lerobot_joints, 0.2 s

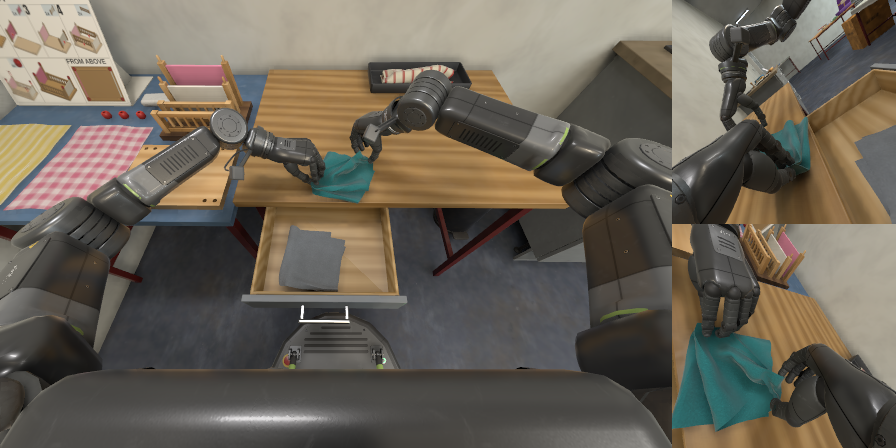R joints 86 36 -82 95 65 -57 24, 571 -77 860, 3 -1 -100, 78 62 2, 32, tips 15 24 124, 21 72 125, 4 70 125, -12 70 121, -28 72 109. L joints 66 39 -64 88 112 -56 -58, 506 54 833, 2 -35 -94, -3 94 -35, 0, tips 14 -34 125, 22 -48 125, 4 -51 126, -13 -47 122, -28 -48 109. Torso joints 220. Base. Head 0 54. Camera 120 0 1288, 49 0 -87, 0 -100 0
{"right_j1.pos": 85.6, "right_j2.pos": 35.8, "right_j3.pos": -82.1, "right_j4.pos": 95.3, "right_j5.pos": 64.9, "right_j6.pos": -57.4, "right_j7.pos": 24.2, "right_grip.pos": 33, "right_thumb_x.pos": 14.9, "right_thumb_y.pos": 24.1, "right_thumb_z.pos": 124.0, "right_index_x.pos": 21.3, "right_index_y.pos": 71.6, "right_index_z.pos": 125.3, "right_middle_x.pos": 4.1, "right_middle_y.pos": 70.0, "right_middle_z.pos": 124.7, "right_ring_x.pos": -12.3, "right_ring_y.pos": 69.6, "right_ring_z.pos": 121.2, "right_little_x.pos": -27.8, "right_little_y.pos": 71.7, "right_little_z.pos": 109.2, "left_j1.pos": 65.8, "left_j2.pos": 38.6, "left_j3.pos": -64.2, "left_j4.pos": 87.7, "left_j5.pos": 112.0, "left_j6.pos": -55.8, "left_j7.pos": -58.4, "left_grip.pos": 0, "left_thumb_x.pos": 14.4, "left_thumb_y.pos": -33.8, "left_thumb_z.pos": 125.2, "left_index_x.pos": 21.6, "left_index_y.pos": -47.6, "left_index_z.pos": 124.7, "left_middle_x.pos": 3.9, "left_middle_y.pos": -50.5, "left_middle_z.pos": 126.4, "left_ring_x.pos": -12.6, "left_ring_y.pos": -47.1, "left_ring_z.pos": 121.6, "left_little_x.pos": -28.0, "left_little_y.pos": -48.5, "left_little_z.pos": 109.3, "t1.pos": 219.7, "forward.pos": 0.0, "left.pos": 0.0, "turn_left.pos": 0.0, "pan.pos": 0.0, "tilt.pos": 54.4}

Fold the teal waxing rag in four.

{"right_j1.pos": 85.5, "right_j2.pos": 36.6, "right_j3.pos": -82.2, "right_j4.pos": 98.9, "right_j5.pos": 59.7, "right_j6.pos": -60.6, "right_j7.pos": 33.9, "right_grip.pos": 30, "right_thumb_x.pos": 14.9, "right_thumb_y.pos": 24.3, "right_thumb_z.pos": 124.0, "right_index_x.pos": 20.3, "right_index_y.pos": 66.5, "right_index_z.pos": 124.3, "right_middle_x.pos": 4.4, "right_middle_y.pos": 70.7, "right_middle_z.pos": 125.4, "right_ring_x.pos": -12.3, "right_ring_y.pos": 69.7, "right_ring_z.pos": 121.2, "right_little_x.pos": -27.8, "right_little_y.pos": 71.9, "right_little_z.pos": 109.2, "left_j1.pos": 65.8, "left_j2.pos": 38.6, "left_j3.pos": -64.2, "left_j4.pos": 87.8, "left_j5.pos": 111.9, "left_j6.pos": -55.8, "left_j7.pos": -58.4, "left_grip.pos": 0, "left_thumb_x.pos": 16.4, "left_thumb_y.pos": -53.4, "left_thumb_z.pos": 118.6, "left_index_x.pos": 20.1, "left_index_y.pos": -40.3, "left_index_z.pos": 122.0, "left_middle_x.pos": 4.3, "left_middle_y.pos": -45.4, "left_middle_z.pos": 123.6, "left_ring_x.pos": -12.5, "left_ring_y.pos": -46.6, "left_ring_z.pos": 121.3, "left_little_x.pos": -27.9, "left_little_y.pos": -49.2, "left_little_z.pos": 109.3, "t1.pos": 219.7, "forward.pos": -0.1, "left.pos": 0.0, "turn_left.pos": 0.0, "pan.pos": 0.0, "tilt.pos": 54.4}
